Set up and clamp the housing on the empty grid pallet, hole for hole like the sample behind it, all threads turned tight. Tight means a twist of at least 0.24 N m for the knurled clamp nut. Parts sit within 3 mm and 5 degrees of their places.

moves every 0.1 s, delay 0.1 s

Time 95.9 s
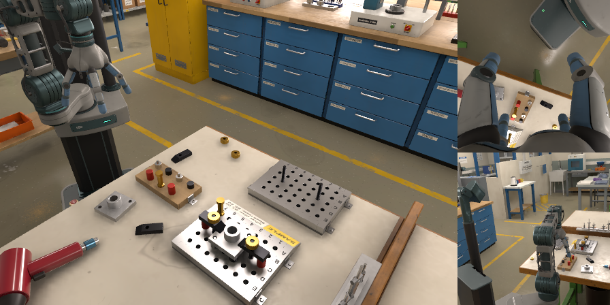C537 R399616478500600500589500545161t500407658i593500658m500593658r407500658e338561515

hold
R500497500
R500490500e500491500
R500482500e500482500
R500477500e500477500
R500478500e500478500
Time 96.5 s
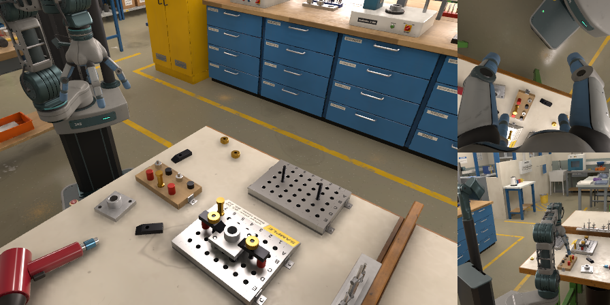C537 R399609478500600500589500545161t500407658i593500658m500593658r407500658e338555515

R500482500e500479500
R500490500e499486500
hold
hold
hold
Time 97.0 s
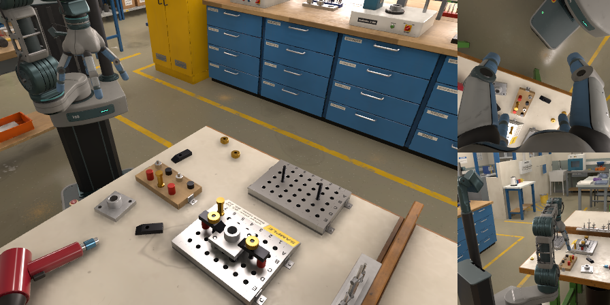C537 R399605478500600500589500545161t500407658i593500658m500593658r407500658e338549515

hold
hold
B501500504
B502500515
B503500530
R501500501 B505500543
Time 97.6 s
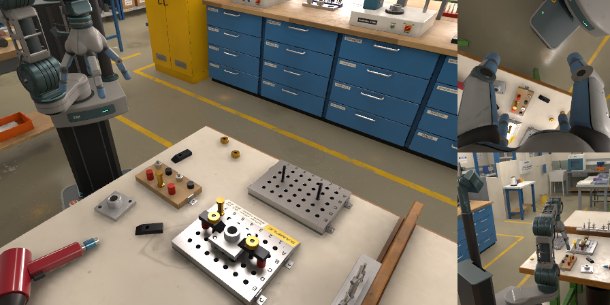C537 R403605480500600500587500549161t500407658i593500658m500593658r407500658e341549514

B507500554
R501500500 B508500562
B509501569
B509501573
B509501574
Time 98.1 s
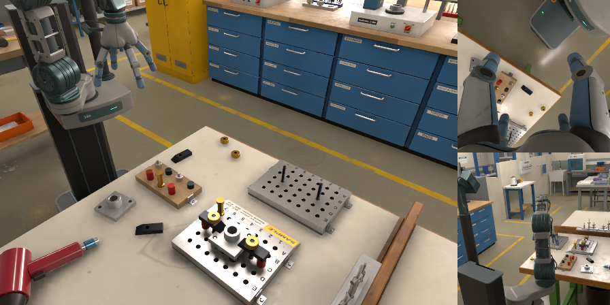C537 R425605496500600500573500569161t500407658i593500658m500593658r407500658e356549514

B509501572
B509501569
B508501562
B507500553
B505500543
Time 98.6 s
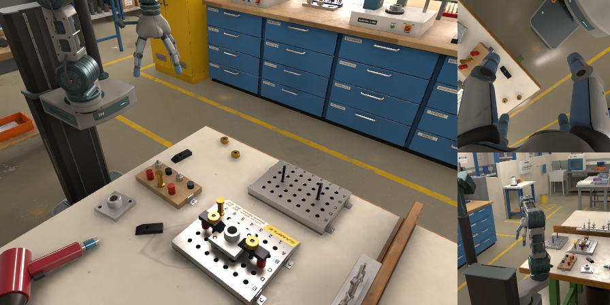C537 R443605517500600500554500584161t500407658i593500658m500593658r407500658e372549518

B504500531
B502500518
R499500499 B502500507
B503500506
B507500513
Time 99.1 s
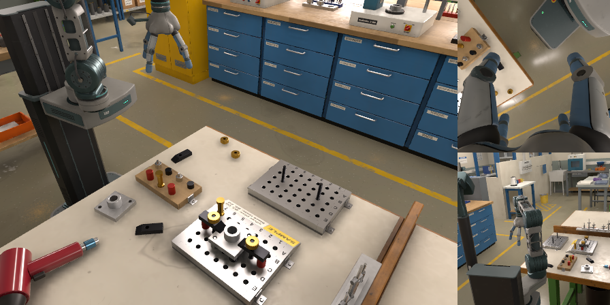C537 R447604523500600500548500588161t500407658i593500658m500593658r407500658e376549519

B512500524
B517501534
B522501542
R501500501 B525501548
B528502553
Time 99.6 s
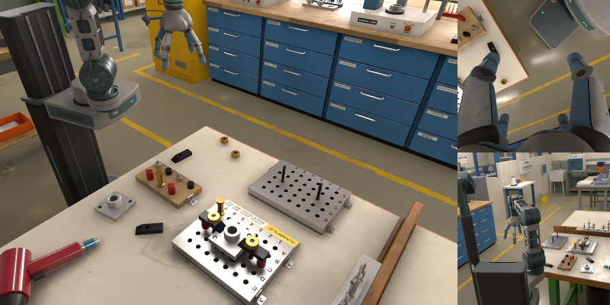C537 R461604534500600500535500594161t500407658i593500658m500593658r407500658e391549520

B532502560
B535502565
B537502570
B539503575
B540503578
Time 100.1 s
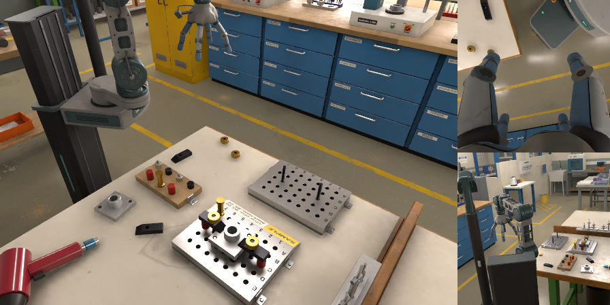C537 R480604556500600500513500599161t500407658i593500658m500593658r407500658e412549525

B541503579
B542503579
R500500501 B542504580
R500500501 B542504580
B541503576
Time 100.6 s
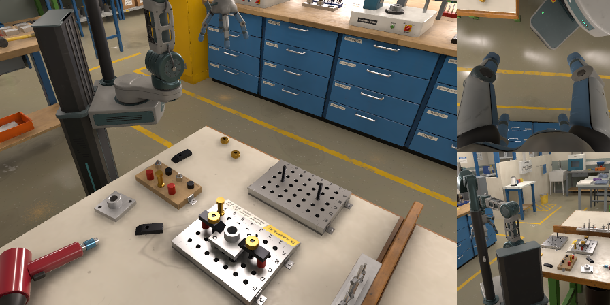C537 R498605595500600500479500598161t500407658i593500658m500593658r407500658e446549545

B539503572
B537503570
B535503566
B532502559
B528502553
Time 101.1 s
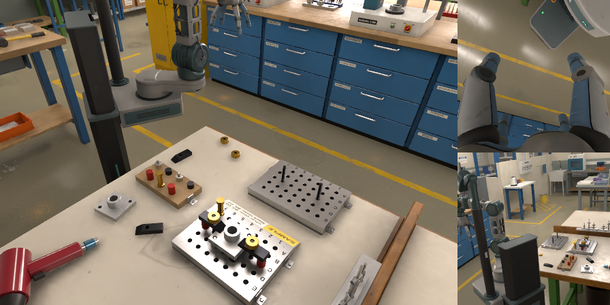C537 R502605628500600500454500589161t500407658i593500658m500593658r407500658e466549566

B524502547
B521502540
R500500499 B517501531
B513501523
B508501516
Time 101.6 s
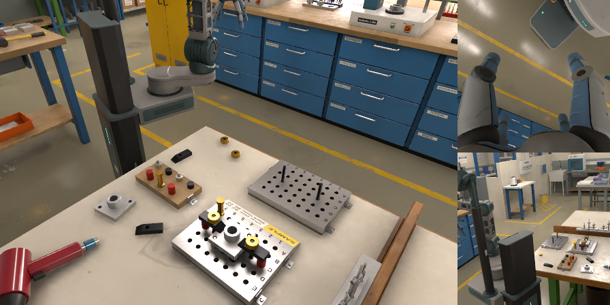C537 R501605645500600500442500581161t500407658i593500658m500593658r407500658e474549579

R500500499 B503501509
B502501501
B504501494
B508501485
B512501475
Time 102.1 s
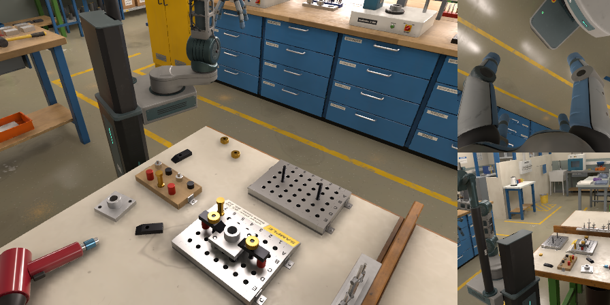C537 R504605646500600500442500582161t500407658i593500658m500593658r407500658e476549581

R501500500 B516501467
B519500458
R501500500 B523500450
R501500499 B526499442
B529499435
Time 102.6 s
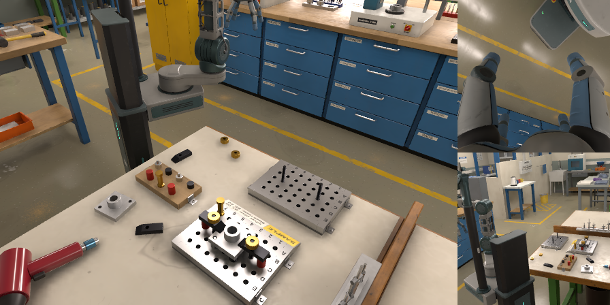C537 R524604640500600500454500589161t500407658i593500658m500593658r407500658e487549579

B531498429
B534498424
B537497420
R501500499 B539496417
B540496415
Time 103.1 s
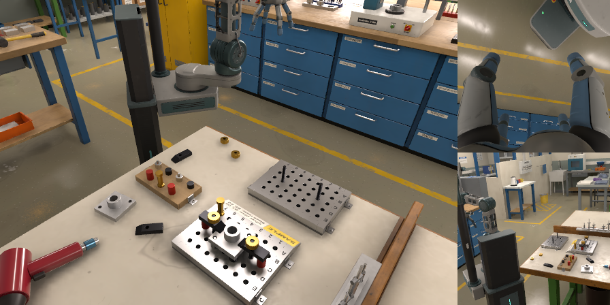C537 R556605620500600500479500598161t500407658i593500658m500593658r407500658e504549571

B541496415
B543495414
B544495413
B543495414
B543495416
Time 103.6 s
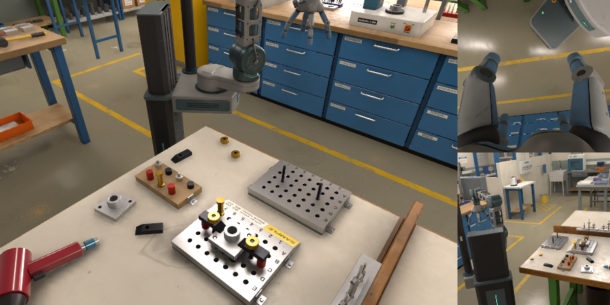C537 R586605586500600500511500599161t500407658i593500658m500593658r407500658e522549555

B543495418
B542495422
B541495424
B540496428
B538496432
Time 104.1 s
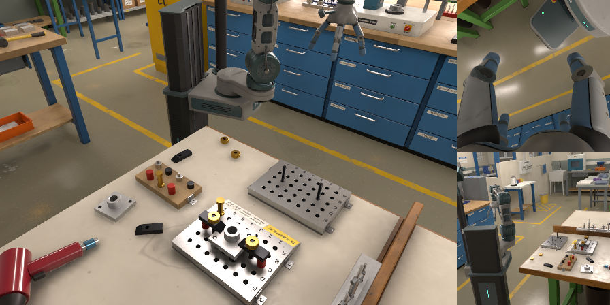C537 R604605545500600500541500591161t500407658i593500658m500593658r407500658e533549536

B535496435
B533496438
B531497445
R500500501 B528497451
B524497456
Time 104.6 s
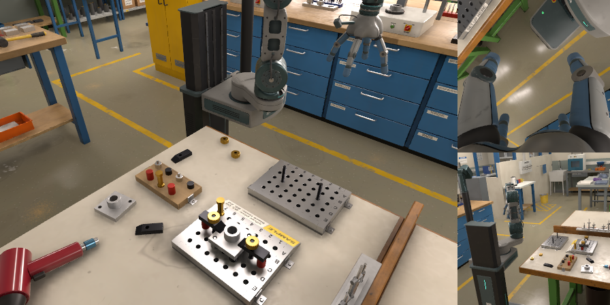C537 R610605510500600500562500579161t500407658i593500658m500593658r407500658e538549518

B521498463
B518498470
R501500501 B515498476
B511498482
R500499501 B507498489
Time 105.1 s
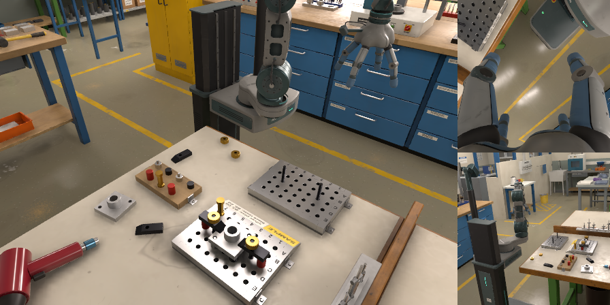C537 R609605492500600500571500570161t500407658i593500658m500593658r407500658e540549509

B503498494
hold
hold
hold
hold
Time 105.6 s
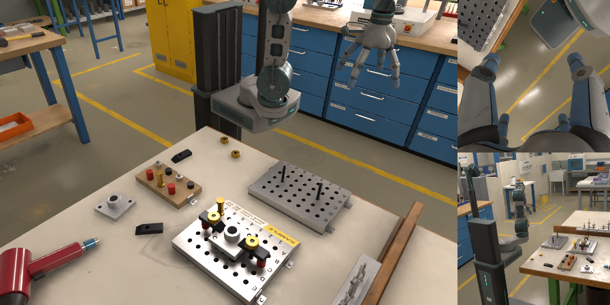C537 R609604491500600500571500570161t500407658i593500658m500593658r407500658e540549508

R490502497500501500500t500507500i493500500m500493500r507500500 B500500500
R478504493500502500500t500512500i488500500m500488500r512500500
R462507487500503500500t500511500
R451509483500504500500t500511499i489500499m500489499r511500499e458502504
R444511481500506500500t500511500i489500500m500489500r511500500e453503507
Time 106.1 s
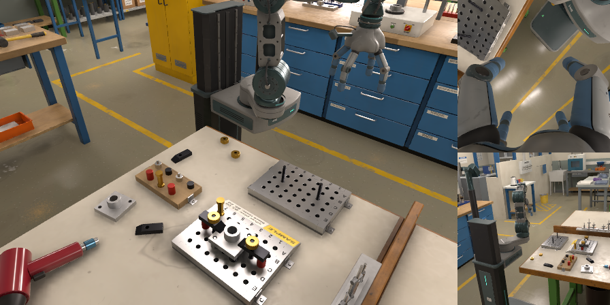C537 R595607486500600500574500567142t500420658i581500658m500581658r419500658e527550510

R441511480500506500500t500511500i489500500m500489500r511500500e454503511
R440512480500506501500t500512500i488500500m500488500r512500500
R440512479500506501500t500511500i489500500m500489500r511500500
R441511479500506501500t500511500i489500500m500489500r511500500
R441511480500506501500t500512500i489500500m500489500r511500500
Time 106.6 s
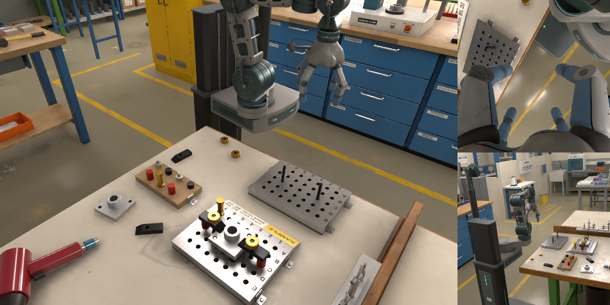C537 R563614475500600500581500558108t500438658i564500658m500564658r436500658e506552519

R441512480500507500500t500512500i489500500m500489500r511500500
R440512479500507500500t500512500i489500500m500488500r511500500
R440512479500506501500t500512500i488500500m500488500r512500500
R441512479499506501500t500512500i488500500m500488500r512500500
R441512479499506501500t500513500i487500500m500488500r512500500
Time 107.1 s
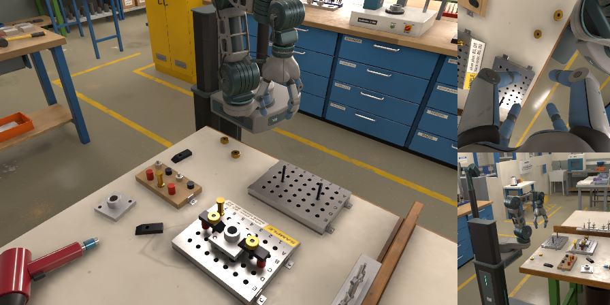C537 R532620464501600501587499549073t500456658i548500658m500548658r452500658e500552529

R440511480499506501500t500513500i487500500m500487500r513500500
R441511479499506501500t500506500i487500500m500487500r513500500
R441512479499506501500t500505500i494500500m500494500r507500500
R441512478499506501500i494500500m500494500r506500500
R441512478500506501500t500504499i496500499m500496499r504500499
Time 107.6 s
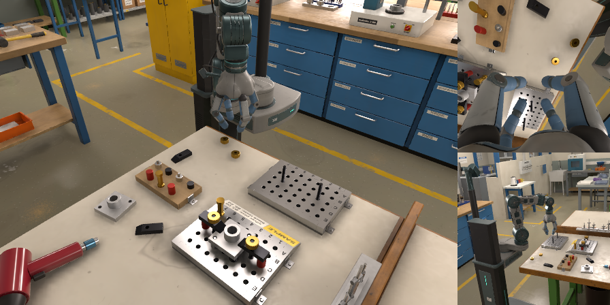C537 R500627453501600500592499539046t500469658i534500658m500534658r466500658e500550524

R441511478500507501500t500507497i489500496m500489496r510500496
R440512478499507501500t500500499i498500500m500498500r502500500
R440512478499506501500t500498501
R441513478499506501500
R443517478499506502500e473512469
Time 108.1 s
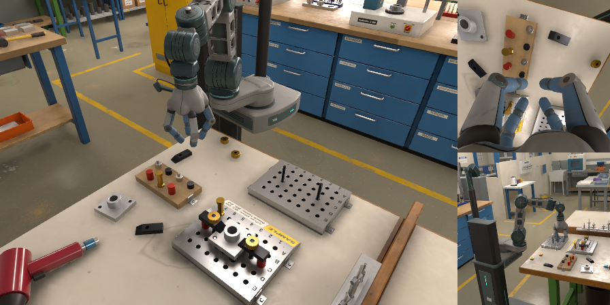C537 R468633442501600501596499528041t500470657i529500657m500529657r470500657e491551508

R445521480499505502500i501500500
R456524483499504501500
R469525487
R484521492
R495515496499501501500
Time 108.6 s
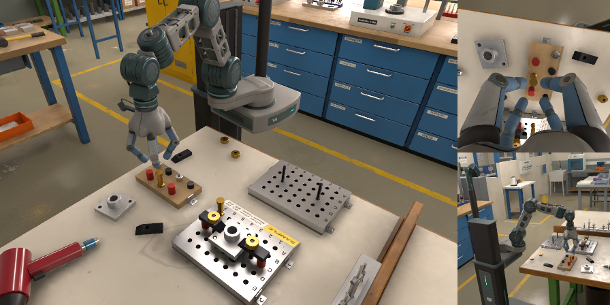C537 R447645435501600500597499522042t500469658i530500657m500530658r470500658e479558496

R501508498
hold
hold
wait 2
R500500500
R500501500t500504500i496500500m500497500r504500500
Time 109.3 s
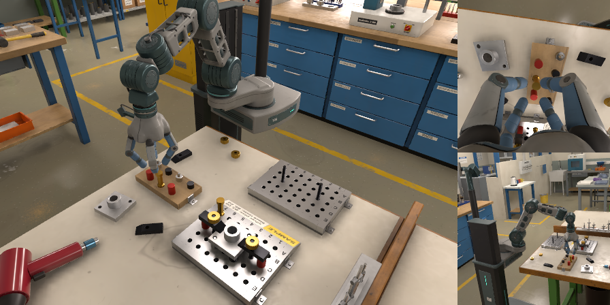C537 R447647434500600500598500521042t500469658i530500657m500530658r470500658e479559495

R502508500t500506498i492500497m500492497r509500497
R505517501t500503500i497500500m500497500r503500500
R506523501t500507497i490500496m500490496r510500496
R505525501t500499501i502500501m500502501r498500501
R503526500501500500500t500499501i502500501m500502501
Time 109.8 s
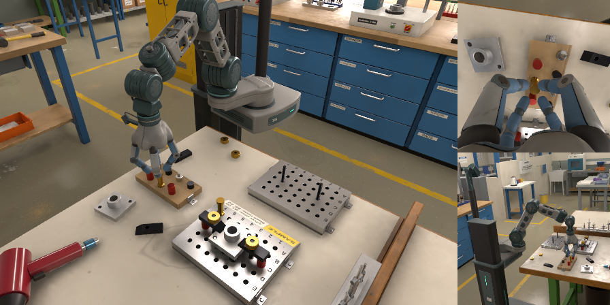C537 R449656435500600500598500521027t500477656i522500655m500522655r478500655e479560493

R501525500
R500520500
R500513500
R500506500
R500502500
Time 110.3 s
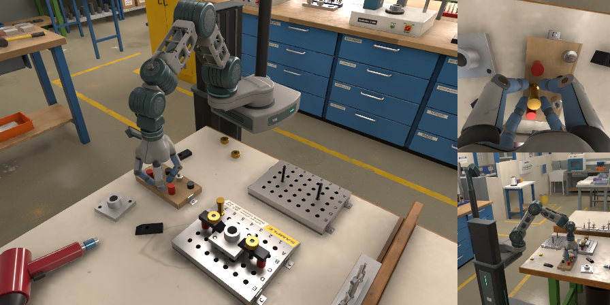C537 R449665434500600501598500521034t500474658i526500657m500526657r474500657e477563489

hold
hold
Rt500507499i495500500m500495500r505500500
Rt500513499i489500500m500489500r511500500
Rt500512500i489500500m500488500r512500500
Rt500502499i496500498m500496498r504500498
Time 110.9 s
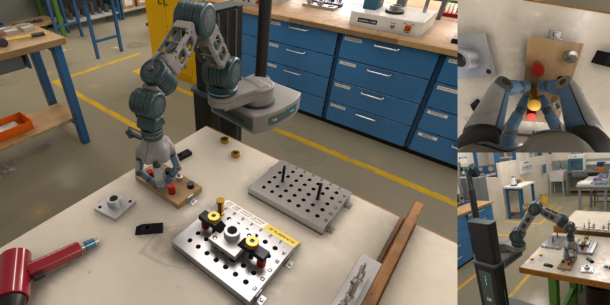C537 R449665435500600501598500521015t500484657i518500657m500518658r482500658e477563490

Rt500507496i487500493m500487493r513500493
Rt500513491i479500487m500478486r521500487
R500498500t500518489i473500483m500472482r527500483
R500491500t500518489i473500482m500472482r527500482
R501483500500499500500t500513493i480500488m500480488r519500488
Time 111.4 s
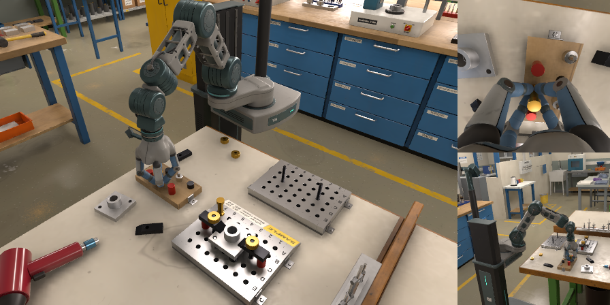C537 R449664435500600501598500521010t500486655i515500655m500514655r486500655e477562490

R506473501500498500500t500511494i482500489m500481489r518500489
R513466503500496500500t500512493i480500488m500480488r519500488
R531466506500493500500t500515492i477500486m500477486r523500486
R549472509500491500500t500517490i474500483m500474482r525500483
R560482511500490500500t500518490i473500482m500472482r527500482
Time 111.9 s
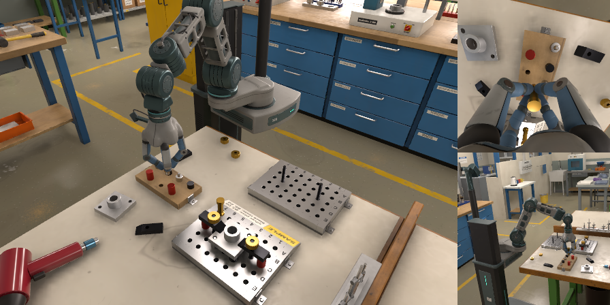C537 R462649437500600500595500531010t500486655i515500655m500514655r486500655e486555499

R563491513501489500500e523489522
R564497513501488499500
R564499513501488499500
R565500512500488499500
R565500512500488500500
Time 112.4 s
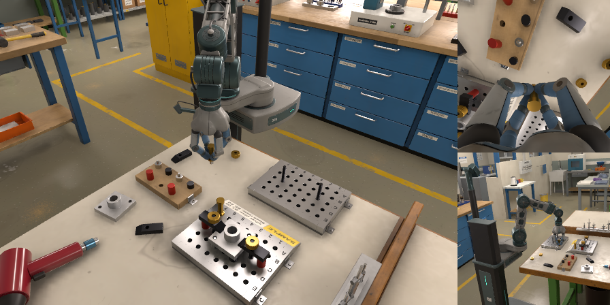C537 R495646444499600500587501550009t500486655i515500655m500514656r486500655e498550509

R564500513501487499500
R564500513501487499500
R564501512501488499500
R564503512500489499500
R562508512500489500500
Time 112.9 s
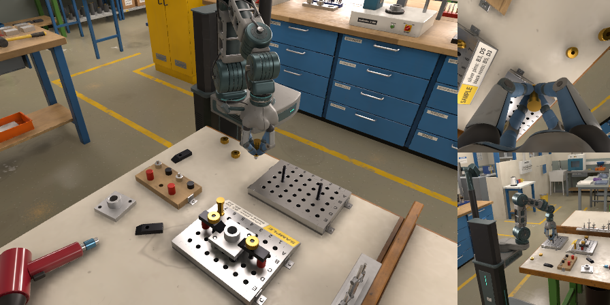C537 R529647451500600500573500568009t500486655i515500655m500514656r486500655e506549511

R556513511500490500500
R539518508501492499500
R520521504500495499500
R506518501500497499500
R501513500
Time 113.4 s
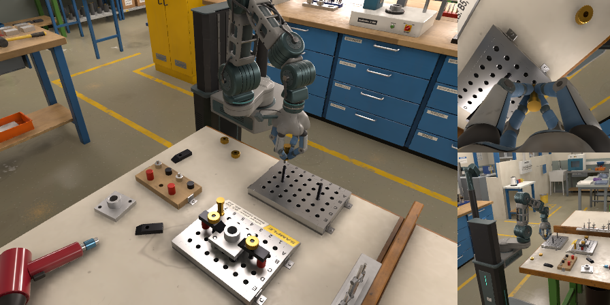C537 R547656455499600500564500577009t500486655i515500655m500514656r486500655e515550504

R500506500
hold
hold
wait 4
R500501500
R500503501
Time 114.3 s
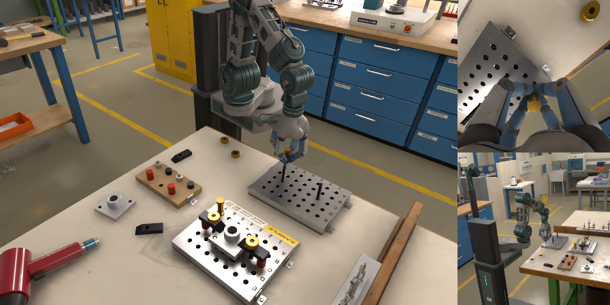C537 R547658455500600500564500577009t500486655i515500655m500514656r486500655e515550503

R500505501
R500505501
R500505500
R500504500
R500504500
